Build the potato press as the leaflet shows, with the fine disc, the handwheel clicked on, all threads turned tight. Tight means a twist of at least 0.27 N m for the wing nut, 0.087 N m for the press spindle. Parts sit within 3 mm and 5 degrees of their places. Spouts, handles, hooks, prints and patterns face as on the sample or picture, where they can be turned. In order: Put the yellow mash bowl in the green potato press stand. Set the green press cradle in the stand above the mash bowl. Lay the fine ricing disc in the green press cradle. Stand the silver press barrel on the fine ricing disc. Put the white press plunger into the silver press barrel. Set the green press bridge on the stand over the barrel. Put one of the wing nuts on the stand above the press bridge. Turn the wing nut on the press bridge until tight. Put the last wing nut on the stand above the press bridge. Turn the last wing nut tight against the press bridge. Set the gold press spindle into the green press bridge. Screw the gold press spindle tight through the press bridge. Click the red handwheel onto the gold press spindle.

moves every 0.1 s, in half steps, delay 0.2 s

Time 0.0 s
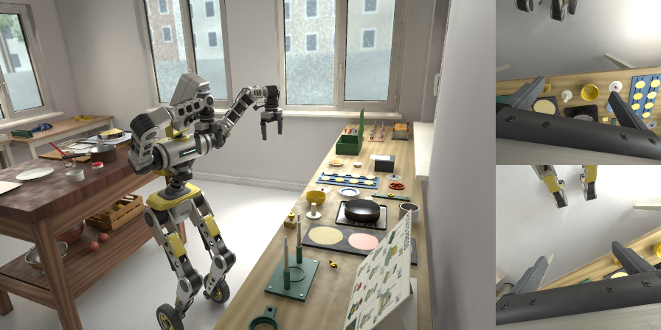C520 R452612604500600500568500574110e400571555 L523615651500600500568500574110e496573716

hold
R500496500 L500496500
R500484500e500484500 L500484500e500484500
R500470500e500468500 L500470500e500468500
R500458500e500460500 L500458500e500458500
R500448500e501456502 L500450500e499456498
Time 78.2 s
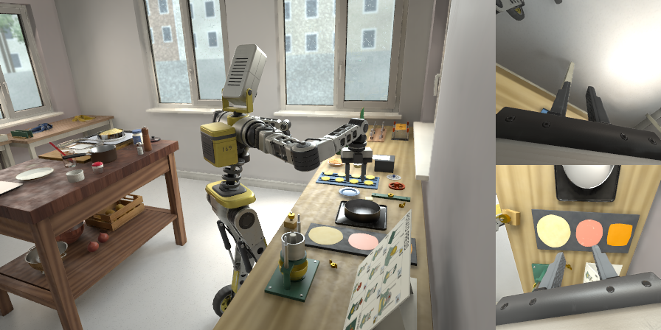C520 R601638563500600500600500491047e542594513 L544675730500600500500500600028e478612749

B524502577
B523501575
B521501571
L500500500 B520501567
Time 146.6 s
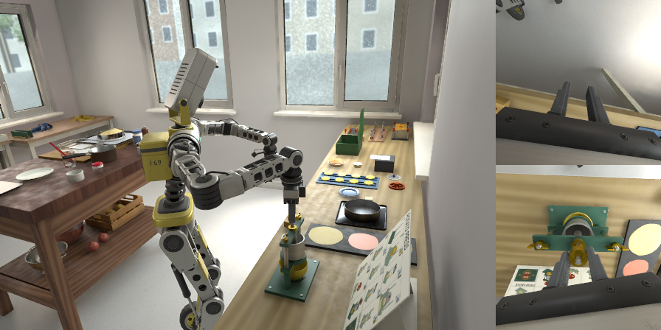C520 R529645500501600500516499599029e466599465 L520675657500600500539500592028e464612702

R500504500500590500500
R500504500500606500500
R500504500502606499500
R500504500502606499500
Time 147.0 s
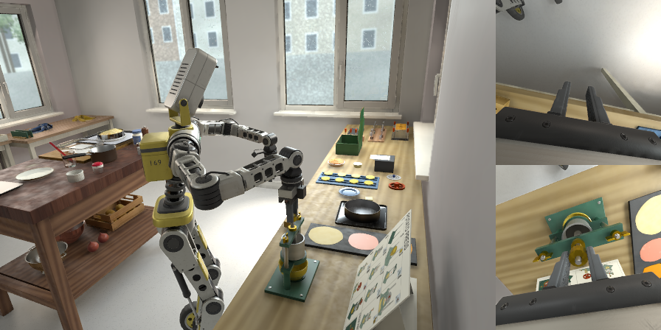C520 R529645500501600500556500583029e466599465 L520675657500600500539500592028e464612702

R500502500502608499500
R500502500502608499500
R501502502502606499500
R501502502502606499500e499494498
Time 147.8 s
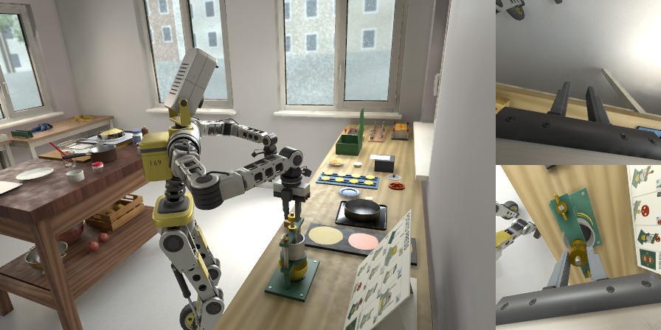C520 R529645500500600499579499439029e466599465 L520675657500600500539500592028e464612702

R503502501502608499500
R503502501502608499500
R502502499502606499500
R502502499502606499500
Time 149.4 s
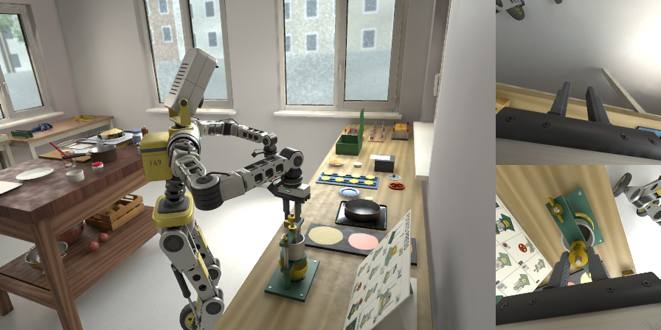C520 R529645500500600500424500565029e466600465 L520675657500600500539500592028e464612702

hold
R500502500499452498510
R500502500499406498507
R500502500501390497500
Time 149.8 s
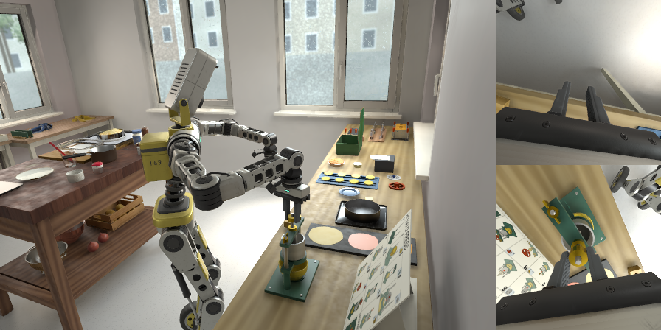C520 R529645500500600500424500565029e466600465 L520675657500600500539500592028e464612702

R500500500501390497500
R500500500499390498500
R500500500497390499500
R500500500498390501500e502494499
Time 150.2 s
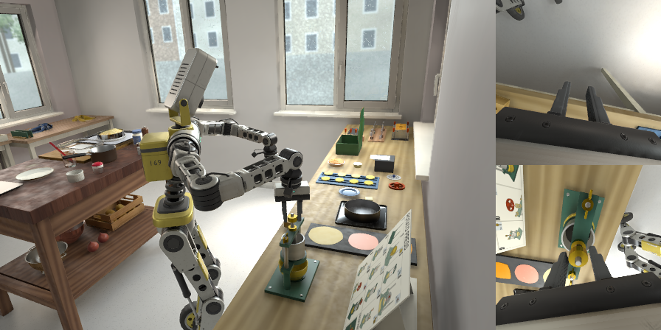C520 R529646500501600501401501488036e466600465 L520675657500600500539500592028e464612702

R500500500500390500500
R502498499499390498500
R500500500499390498500
R500500500500390500500
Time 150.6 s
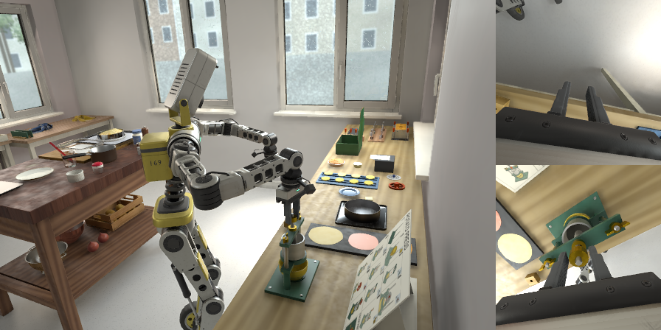C520 R529646500501600500442501418036e466599465 L520675657500600500539500592028e464612702

R500500500500390500500
R500500500500390500500
R500500500497390499500
R500500500497392499500
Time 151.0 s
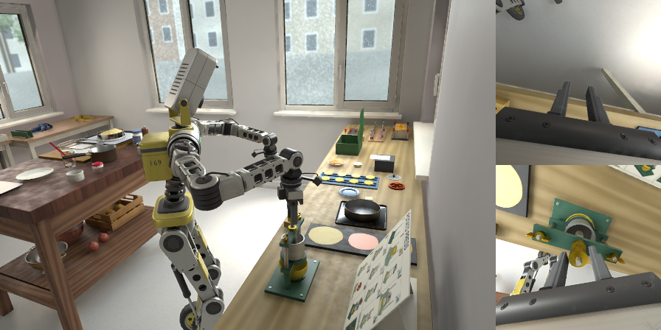C520 R529646500501600501522501403036e466600465 L520675657500600500539500592028e464612702

R500500500500392500500
R500500500500390500500
R500500500500390500500e499494498
R500500500500390500500
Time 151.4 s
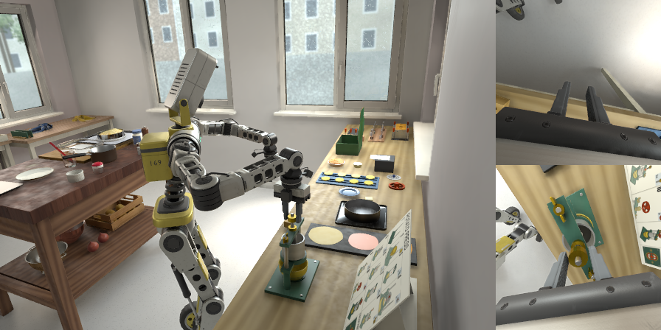C520 R529646500501600500587500451036e466600465 L520675657500600500539500592028e464612702

R500500500499390498500
R500500500499390498500
R500500500498406501464
R500500500500484500500
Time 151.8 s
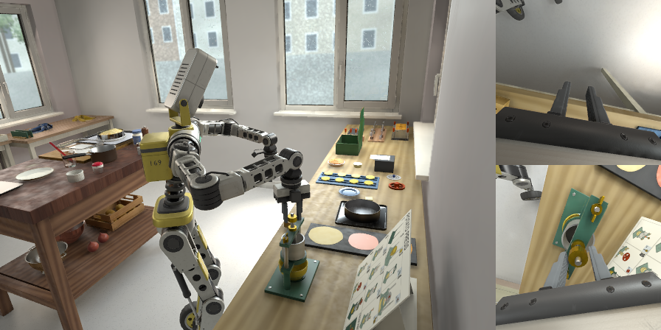C520 R529646500501600501595499532036e466599465 L520675657500600500539500592028e464612702

R500502500500566500500
R500502500500602500500
R500502500502610499500
R500502500503610501500
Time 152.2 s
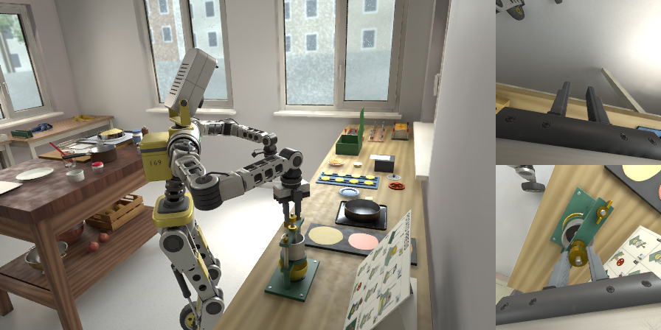C520 R529646500501600500596499527029e466600465 L520675657500600500539500592028e464612702

R500502500503610501500
R500502500502610499500e499492498
R500502500502610499500
R500502500503610501500
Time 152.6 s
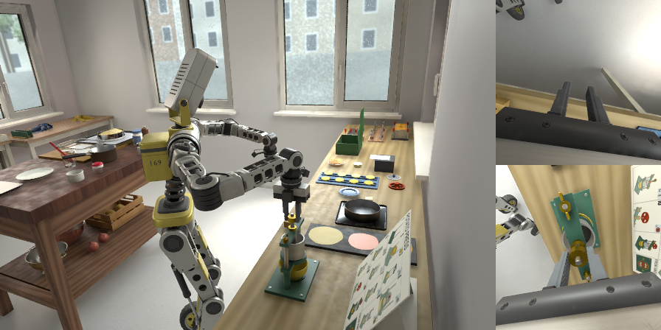C520 R529646500501600500584499446029e466600465 L520675657500600500539500592028e464612702

R500502500502610499500
R500502500502610499500
R500502500504610499500
R500502500504610499500
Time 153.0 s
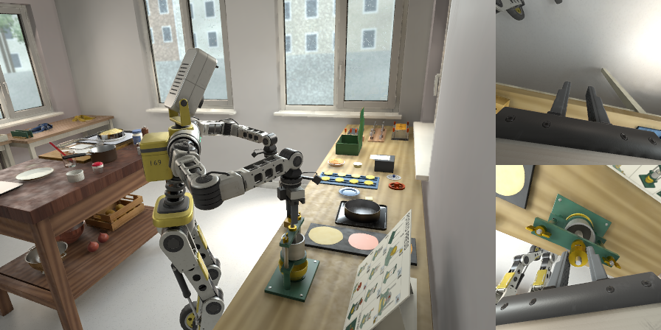C520 R529646500500600499516499401029e466599465 L520675657500600500539500592028e464612702

R500502500504610499500
R500502500504610499500
R500502500504610499500
R500502500504610499500
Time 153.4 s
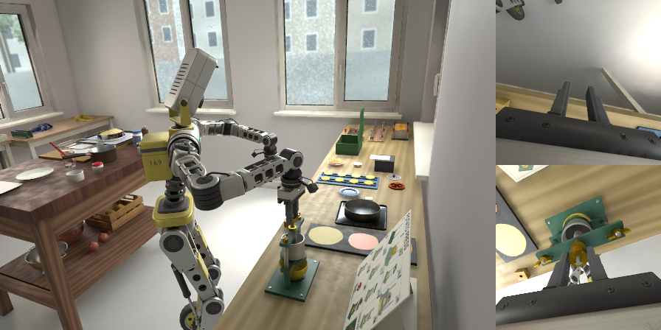C520 R529646500500600499437499422029e466600465 L520675657500600500539500592028e464612702

R502502499501608497500
R502502499501608497500
R502502499501610497500e494494496
R500502500501610497500
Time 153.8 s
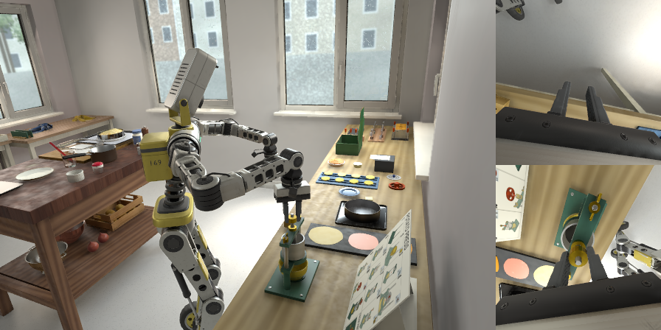C520 R529646500500600500400500494029e466600465 L520675657500600500539500592028e464612702

R500502500501602497500
R500502500501564497500
hold
hold
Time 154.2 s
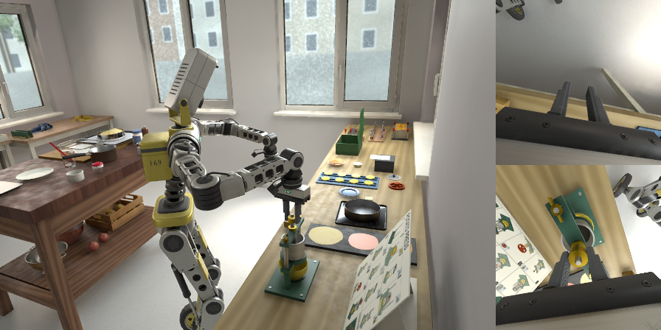C520 R529646500500600500424500565029e466600465 L520675657500600500539500592028e464612702

hold
R500502500501454497510
R500502500501406497507
R502502499501390497500
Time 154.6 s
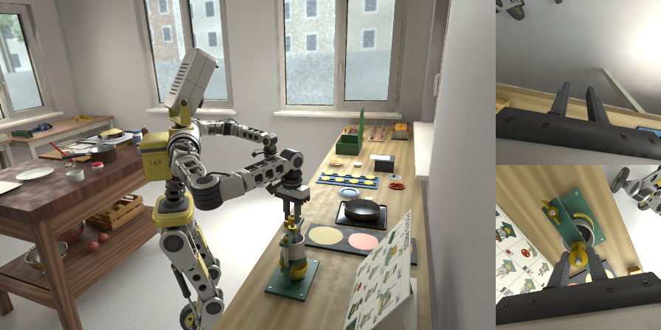C520 R529646500500600500424500565029e466600465 L520675657500600500539500592028e464612702

R502500499499390498500
R500498500499390498500
R501498502499390498500
R500500500499390498500
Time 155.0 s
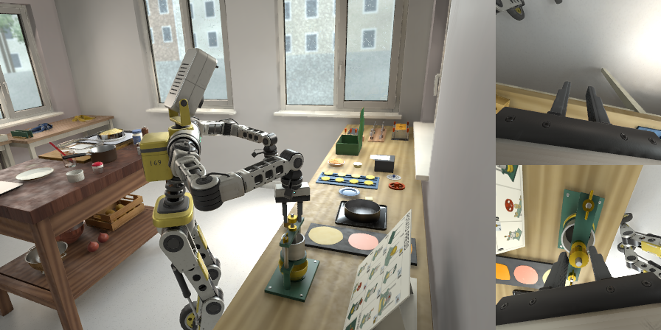C520 R529647500500600500401500488036e466600465 L520675657500600500539500592028e464612702

R500500500499390498500
R500500500500390500500e499492498
R500500500498390501500
R500500500499392498500
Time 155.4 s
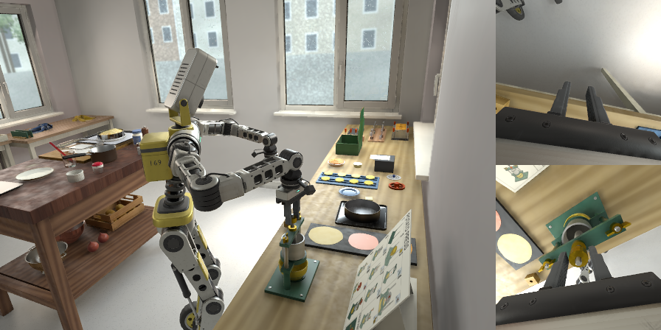C520 R529647500501600501443501418036e466600465 L520675657500600500539500592028e464612702

R500502500500390500500
R500500500500390500500
R500500500499390498500
R500500500499390498500
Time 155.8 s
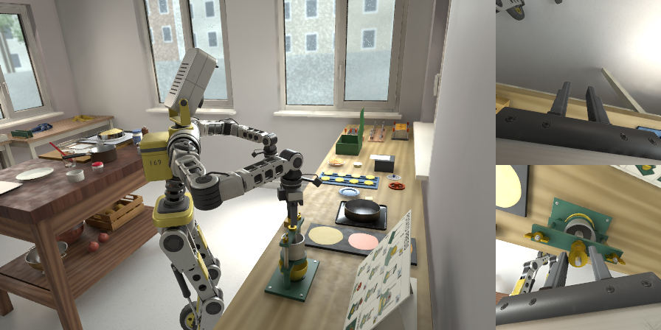C520 R529647500500600500522500403036e466599465 L520675657500600500539500592028e464612702

R500500500500392500500
R500500500498392501500
R500500500499390498500
R500500500500390500500
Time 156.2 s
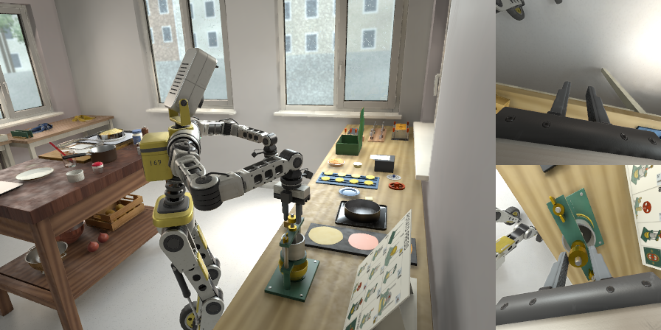C520 R529647500501600501587500451036e466600465 L520675657500600500539500592028e464612702

R500500500500406500464
R500500500500482500500
R500500500500566500500
R500500500500604500500e499494498
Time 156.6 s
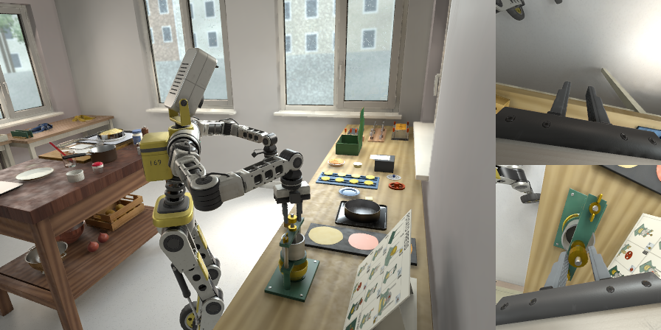C520 R529647500501600501598499518029e466600465 L520675657500600500539500592028e464612702

R500500500500610500500
R500500500501610502500
R500500500501610502500
R500500500503610501500
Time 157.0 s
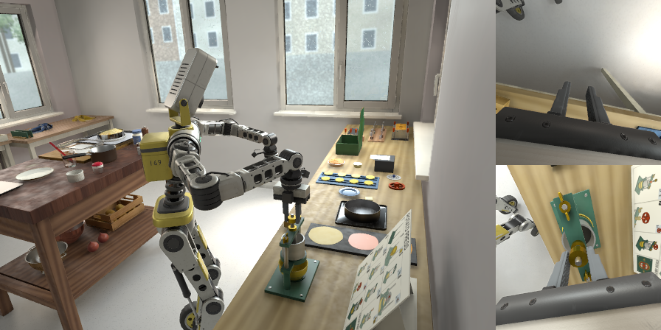C520 R529647500501600500584499446029e466599465 L520675657500600500539500592028e464612702

R500500500503610501500
R500500500503610501500
R500500500503608501500
R500500500504608499500
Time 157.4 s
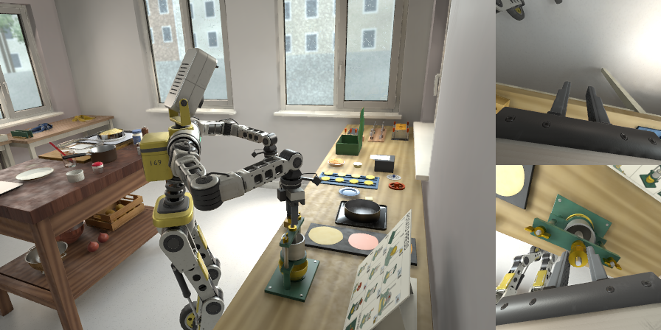C520 R529647500501600499516499401029e466600465 L520675657500600500539500592028e464612702

R500500500504610499500
R500500500504610499500
R500500500504610499500e497492497
R501500502504610499500
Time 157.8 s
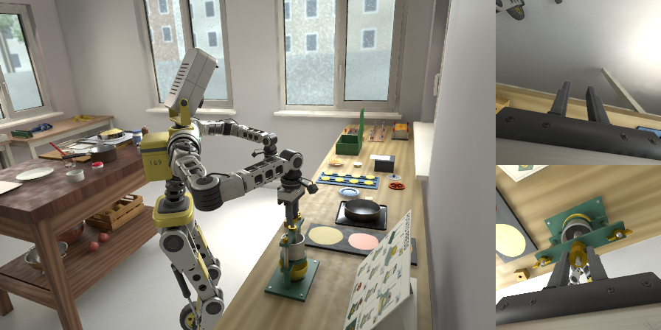C520 R529647500500600499438499422029e466600465 L520675657500600500539500592028e464612702

R500500500504610499500
R500500500503610497500
R500498500503610497500
R500498500503610497500
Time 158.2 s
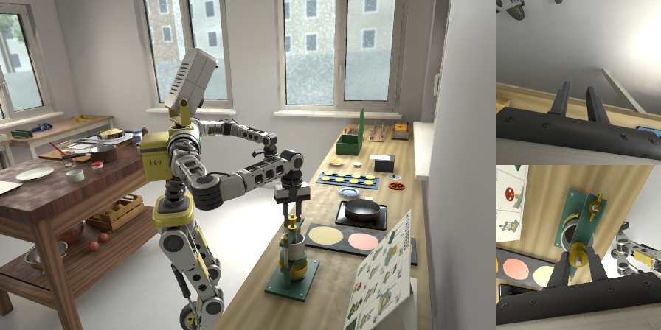C520 R529647500500600499400500505029e466600465 L520675657500600500539500592028e464612702

R502498499501602497500
R502498499501564497500
hold
hold
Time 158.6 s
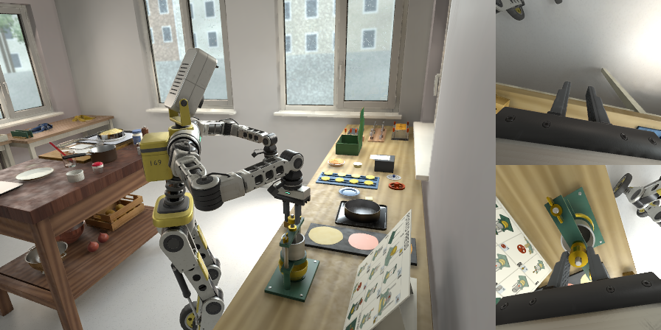C520 R529647500499600500424500565029e466600465 L520675657500600500539500592028e464612702

hold
R500498500501454497510
R500498500501408497507
R500498500501392497500
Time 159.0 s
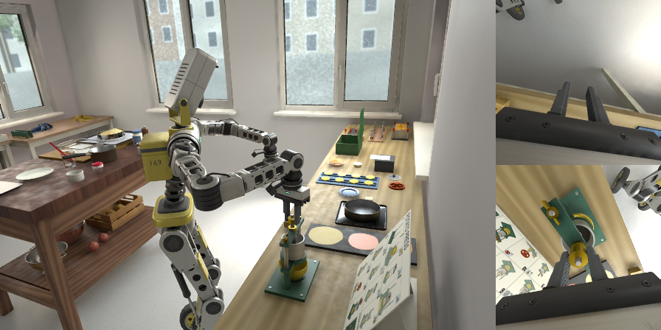C520 R529647500499600500424500565029e466600465 L520675657500600500539500592028e464612702

R500502500499390498500
R500502500499390498500
R500500500500390500500e499494498
R500500500500390500500
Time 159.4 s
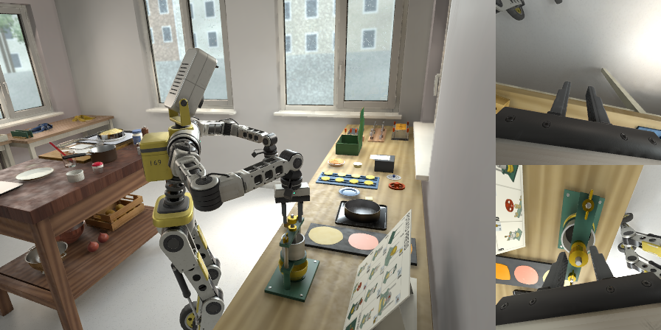C520 R529647500501600500401501488039e466600465 L520675657500600500539500592028e464612702

R501500502499390498500
R500500500499390498500
R500500500500390500500
R500500500498390501500
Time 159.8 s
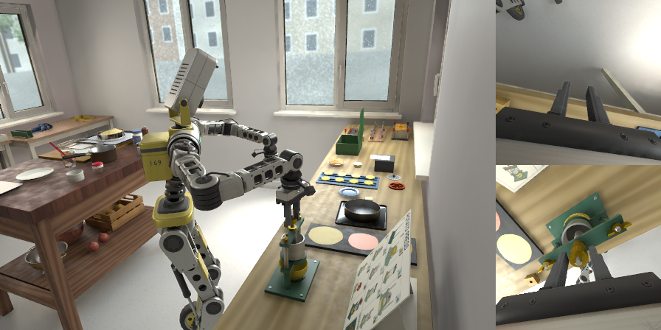C520 R529647500501600501442501418036e466600465 L520675657500600500539500592028e464612702

R500500500497390499500
R500500500499390498500
R500500500500390500500
R500500500500390500500
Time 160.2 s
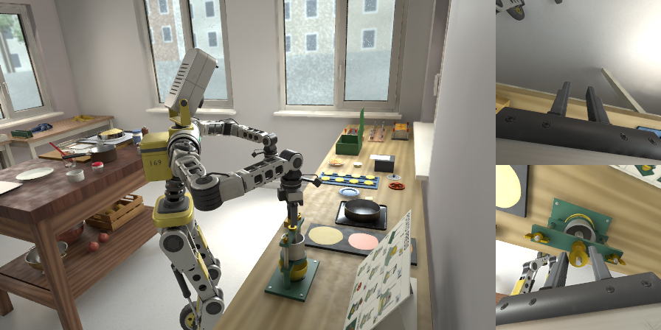C520 R529647500501600500522500403036e466600465 L520675657500600500539500592028e464612702

R500500500500392500500
R500500500500392500500e502492499
R500500500499390498500
R500500500499390498500
